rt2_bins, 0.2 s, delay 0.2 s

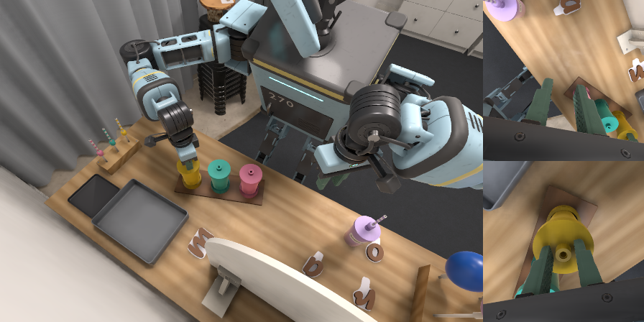R 443 -202 138, 0 0 -100, -50 -86 0, 28. L 389 196 342, 0 1 -100, 74 -67 -1, 28. Base. Camera 720 158 814, -47 -27 -84, -55 84 4

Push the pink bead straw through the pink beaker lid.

0 130 124 139 128 128 128 191 128 128 128 128 128 128 191 128 128 128
